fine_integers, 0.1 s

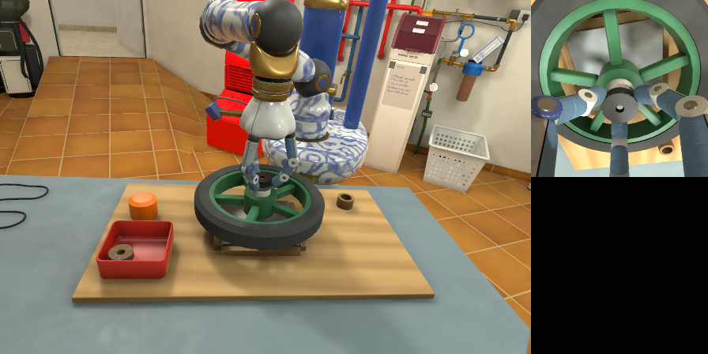R 560 -44 973, 0 0 -100, -92 38 0, 32, tips 0 -24 147, 22 13 147, -20 11 148. Camera 1090 33 1277, -86 -12 -49, -18 98 9
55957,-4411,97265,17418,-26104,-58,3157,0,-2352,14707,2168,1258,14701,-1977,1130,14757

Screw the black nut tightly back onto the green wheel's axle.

55956,-4471,97218,17169,-26263,-58,1310,0,127,13297,-857,-501,12641,970,-564,12596
